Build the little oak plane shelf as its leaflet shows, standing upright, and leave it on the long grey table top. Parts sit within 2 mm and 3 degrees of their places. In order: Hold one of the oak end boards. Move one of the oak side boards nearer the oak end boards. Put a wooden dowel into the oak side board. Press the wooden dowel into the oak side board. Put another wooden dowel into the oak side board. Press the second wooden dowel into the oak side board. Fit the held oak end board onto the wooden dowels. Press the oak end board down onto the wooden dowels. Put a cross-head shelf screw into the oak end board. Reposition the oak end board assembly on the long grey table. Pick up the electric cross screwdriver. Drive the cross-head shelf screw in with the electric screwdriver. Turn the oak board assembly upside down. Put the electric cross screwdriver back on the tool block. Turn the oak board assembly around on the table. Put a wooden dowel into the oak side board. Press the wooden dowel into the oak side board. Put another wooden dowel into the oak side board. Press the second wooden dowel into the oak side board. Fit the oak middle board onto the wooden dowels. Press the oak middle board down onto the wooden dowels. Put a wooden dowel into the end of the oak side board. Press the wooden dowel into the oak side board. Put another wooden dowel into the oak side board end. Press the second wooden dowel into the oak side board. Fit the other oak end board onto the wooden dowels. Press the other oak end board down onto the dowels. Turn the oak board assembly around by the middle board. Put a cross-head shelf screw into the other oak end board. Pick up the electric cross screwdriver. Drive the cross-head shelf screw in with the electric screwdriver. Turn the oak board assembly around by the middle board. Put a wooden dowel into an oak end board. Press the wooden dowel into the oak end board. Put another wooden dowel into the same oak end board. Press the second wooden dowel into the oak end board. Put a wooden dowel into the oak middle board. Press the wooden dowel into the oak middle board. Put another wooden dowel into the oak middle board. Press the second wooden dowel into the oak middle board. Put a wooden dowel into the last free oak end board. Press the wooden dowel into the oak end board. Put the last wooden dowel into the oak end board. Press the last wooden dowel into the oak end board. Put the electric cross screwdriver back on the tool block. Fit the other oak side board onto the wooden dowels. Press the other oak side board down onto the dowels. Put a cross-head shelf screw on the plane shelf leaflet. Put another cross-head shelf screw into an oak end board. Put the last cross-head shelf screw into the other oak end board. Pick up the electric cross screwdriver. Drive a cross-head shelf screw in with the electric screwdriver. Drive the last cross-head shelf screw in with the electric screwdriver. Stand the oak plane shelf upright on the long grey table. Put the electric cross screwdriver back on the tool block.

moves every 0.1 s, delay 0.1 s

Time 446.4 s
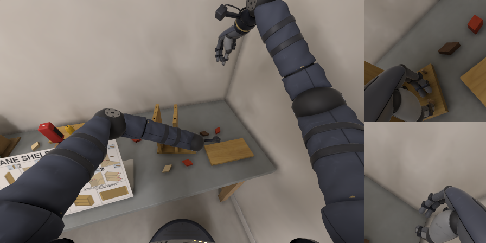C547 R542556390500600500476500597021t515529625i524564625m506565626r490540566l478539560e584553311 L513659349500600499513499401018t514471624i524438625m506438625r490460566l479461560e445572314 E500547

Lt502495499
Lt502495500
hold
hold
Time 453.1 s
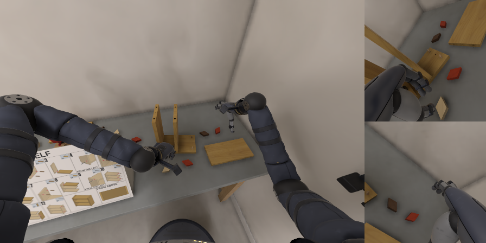C547 R553622363500600500476500597096t515464606i521630607m504630608r487631605l469625584e587615278 L483637317500600500463500407021t515471625i524436625m506435625r490460566l479461560e402554305 E500547

hold
hold
hold
R505513491499501500500
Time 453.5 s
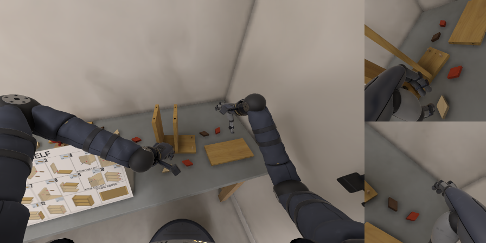C547 R553622363500600500476500597096t515464606i521630607m504630608r487631605l469625584e587615277 L483637317500600500462500407021t515471625i524436625m506435625r490460566l479461560e401554305 E500547

R510527482
R513535477499501500500
R515538474
R516541473499501500500
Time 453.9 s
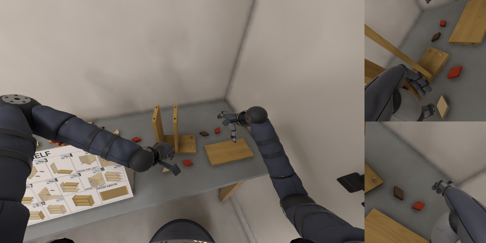C547 R558634355500600498477502597096t515464606i521630607m504630608r487631605l469625584e590619268 L483637317500600500462500407021t515471625i524436625m506435625r490460566l479461560e401554305 E500547

R515540474499501499500
R512535477
R510528482499500500500
R506516490
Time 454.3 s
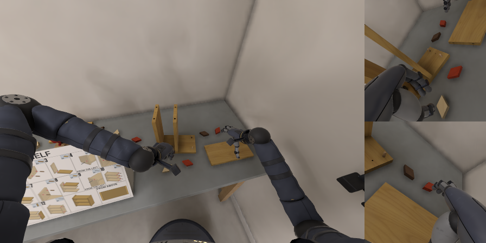C547 R564650344501600497478503598096t515464606i521630607m504630608r487631605l469625584e594623251 L483637317500600500463500407021t515471625i524436625m506435625r490460566l479461560e401554305 E500547

R502505497 L500500500
hold
hold
R500513500
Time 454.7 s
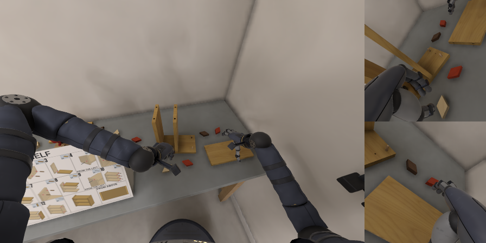C547 R565653343500600497478503597096t515464606i521630607m504630608r487631605l469625584e595623247 L483637317500600500463500407021t515471625i524436625m506435625r490460566l479461560e401554305 E500547

R500526499
R500528499
R500524500
R500515500
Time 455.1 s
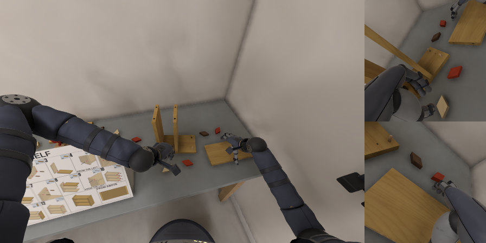C547 R565663343500600497478503597096t515464606i521630607m504630608r487631605l469625584e594625246 L483637317500600500463500407021t515471625i524436625m506435625r490460566l479461560e401554305 E500547

hold
hold
Rt500503504i500496504m500496504r500495504l501497504
Rt500504505i500495504m500495504
Ri500495504m500494504r500495504l501496505
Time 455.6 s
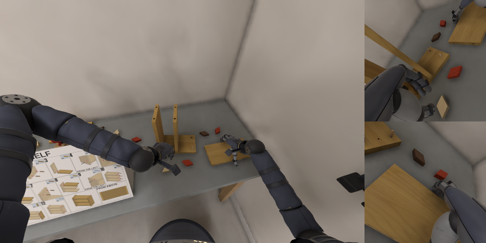C547 R565665342500600497478503597096t515464607i521629608m504630609r487630605l470624584e593625245 L483637317500600500463500407021t515471625i524436625m506435625r490460566l479461560e401554305 E500547

Rt500503503i500495504m500494504r500495504l501495505
Rt500503503i500496504m500495504r500495504l501495505
Rt500504503i500496504m500496504r500495504l501496504
Ri500494504m500496504r500495504l501497503
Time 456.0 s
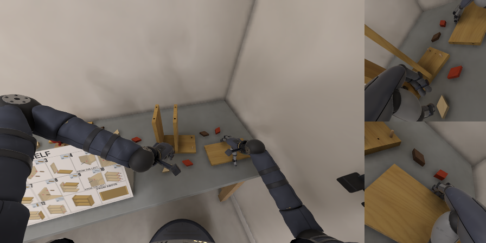C547 R565665342500600497478503597096t516469612i521622614m504622615r487623611l471618591e593625245 L483637317500600500463500407021t515471625i524436625m506435625r490460566l479461560e401554305 E500547

Rt500503501i500499500m500495503r500495503l500496504
Rt500503501m500500499r500495504l500495504
Rt499504503r500495503l500495504
Rt499505503m500502499r500500499l500495503
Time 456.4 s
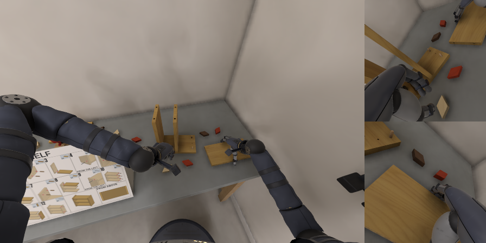C547 R565665343500600497478503597096t516474615i521620615m504619618r487618615l472613596e593625245 L483637317500600500463500407021t515471625i524436625m506435625r490460566l479461560e401554305 E500547

Rr500501499l500495503
R500500499t500504502l500495504
Rt500503502l500495504
hold
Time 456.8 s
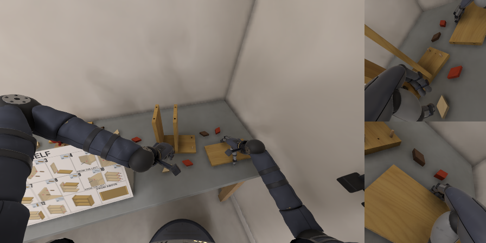C547 R565665342500600497478503597096t515479618i521621614m504621617r487619615l472607600e593625245 L483637317500600500463500407021t515471625i524436625m506435625r490460566l479461560e401554305 E500547

Rt500502501l500497502
Rl500497502
Rt500502501l501497502
Rl501497502
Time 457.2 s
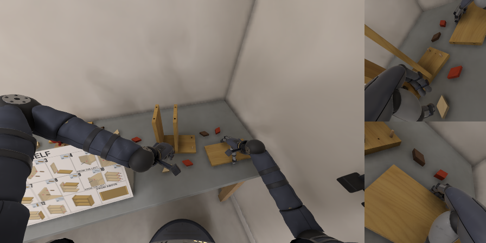C547 R565665342500600497478503597096t515481619i521621614m504621617r487619615l472602604e593625245 L483637317500600500463500407021t515471625i524436625m506435625r490460566l479461560e401554305 E500547

Rt501499499i500499500m500498500r500498501l500506496
Rt501509502i500493503m500494502r500497501l500511493
Rt500520504i499488505m500492503r500496502
Rt500529505i499485506m500491503r500495502
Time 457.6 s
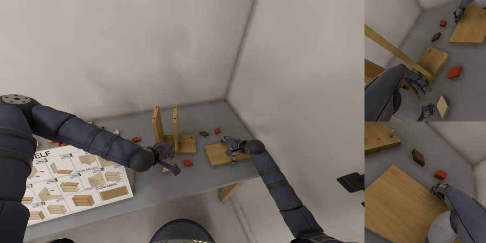C547 R565665342500600497478503597096t515485620i521618616m504618618r487617615l472609599e593625245 L483637317500600500463500407021t515471625i524436625m506435625r490460566l479461560e401554305 E500547

hold
Rm500492502r500495502
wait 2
R500499500 L500499500
R500496500
R500494500
R500491501
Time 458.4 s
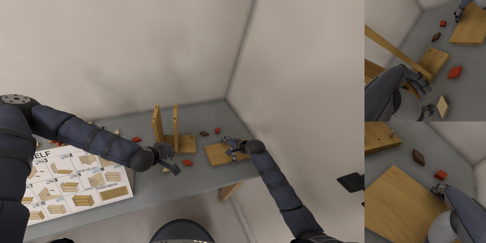C547 R565665342500600497478503597096t515487621i521617616m504617618r487617616l472611598e593625245 L483637317500600500463500407021t515471625i524436625m506435625r490460566l479461560e401554305 E500547

R500482500
R499473501500501501500
R495466503499501506500
R491466506498501512500
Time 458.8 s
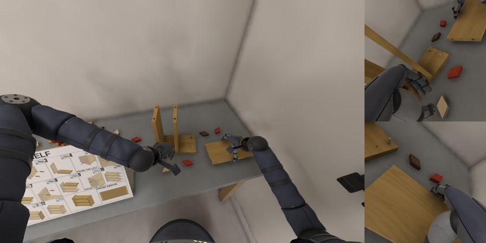C547 R565658343500600497478503598096t516487621i521617616m504617618r487616616l472611598e595624246 L483637317500600500463500407021t515471625i524436625m506435625r490460566l479461560e401554305 E500547

R489471508498502516500
R487477509498502518500
R487479509498502519500
R488479509498502519500
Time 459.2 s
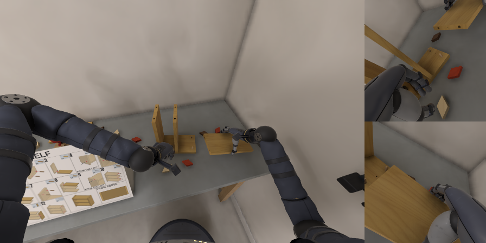C547 R559645346477597494480501598096t516487621i520617616m504617618r487616616l472611598e594623252 L483637317500600500463500407021t515471625i524436625m506435625r490460566l479461560e401553305 E500547

R488480508498502518500t499526504i501488505r501495502
R488480508498502518500
R487480508498503519500e486504509
R487480509498503519500e484505509
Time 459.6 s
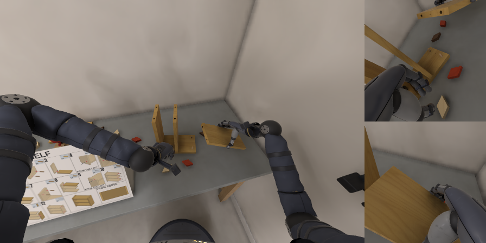C547 R553636349451587492483499599096t515487621i521617617m504617618r487617616l472611598e590624256 L483637317500600500463500407021t515471625i524436625m506435625r490460566l479461560e401554305 E500547

R487480509498502518500
R487481508498502518500
R487482508498502518500
R486482507499502518500
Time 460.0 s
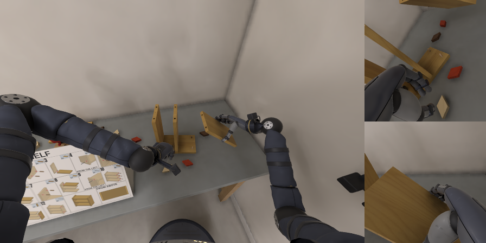C547 R546627353428569492487498599096t514487621i521617617m504617618r487617616l472611598e584625260 L483637317500600500463500407021t515471625i524436625m506435625r490460566l479461560e401553305 E500547

R484485506499502518500
R482489505498503518500
R480492503498502519500e487505497
R478495502498502519500t502526504i500489504e491504494
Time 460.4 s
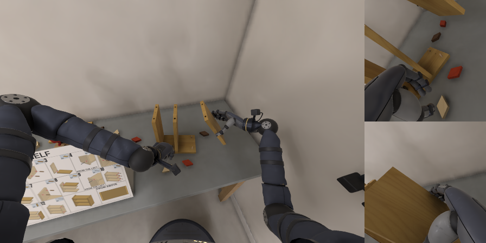C547 R538620357412546493491498600096t514487621i521617617m504617618r487617616l472611598e576627262 L483637317500600500463500407021t515471625i524436625m506435625r490460566l479461560e401553305 E500547

R476499501498502518500e492505491
R475501500498502518500e493505490
R474502499498503518500e494505489
R473504499498503517500e493504490
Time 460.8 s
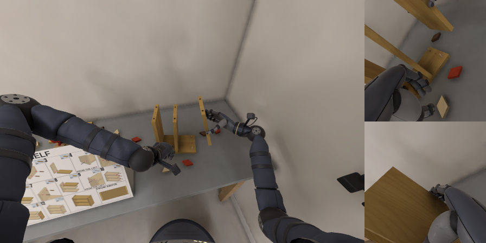C547 R527618357402519494494499600096t514487621i521617617m504617618r487617616l472611598e572629258 L483637317500600500463500407021t515471625i524436625m506435625r490460566l479461560e401553305 E500547

R472511498499501512500t503526504i500489504r500494502e495503493
R474517498499500507500e498501496
R485512499e500500498
Re500500499
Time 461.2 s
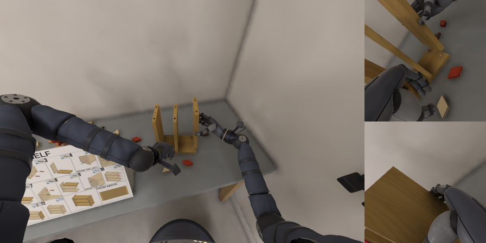C547 R515622357400500496496500600096t515487621i521617617m504617618r487616616l472611598e570631255 L483637317500600500463500407021t515471625i524436625m506435625r490460566l479461560e401553305 E500547

hold
R500499499
hold
R501503497501501502500e500501496
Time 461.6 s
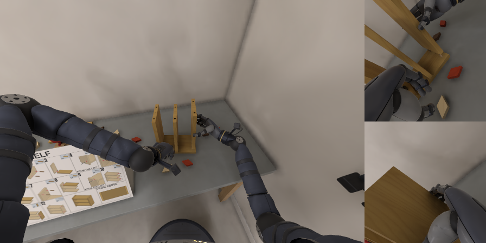C547 R514623357400500497497500600096t515487621i521617617m504617618r487616616l472611598e570631255 L483637317500600500463500407021t515471625i524436625m506435625r490460566l479461560e401553305 E500547

R502505495501502504500e500502493
R502504496501501503500e500502495
hold
hold
